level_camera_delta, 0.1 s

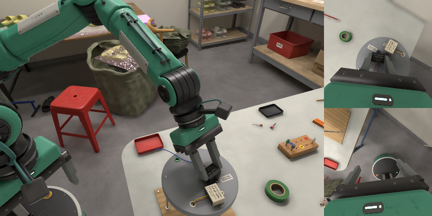R -229 369 195, 0 100 0, -51 0 -86, 110. L 93 426 300, 33 85 -42, -79 0 -61, 37. Camera 607, -3 62 78, 100 5 0

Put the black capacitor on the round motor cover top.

R500500500500500500500 L500500500500500500515
